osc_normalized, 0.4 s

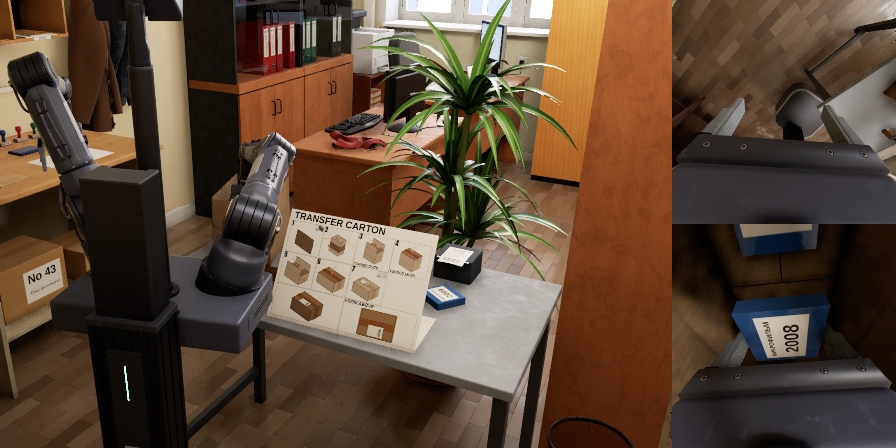R 572 -13 110, -34 -1 -94, 3 -100 0, 93. L 351 460 332, 0 0 -100, 49 -87 0, 104. Base. Camera -1366 -690 932, 91 18 -37, 20 -98 2

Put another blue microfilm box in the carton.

[0.003, 0.003, -0.440, 0.000, 0.000, 0.000, -0.63, 0.000, 0.000, 0.000, 0.000, 0.000, 0.000, -0.89, 0.000, 0.000, 0.000]
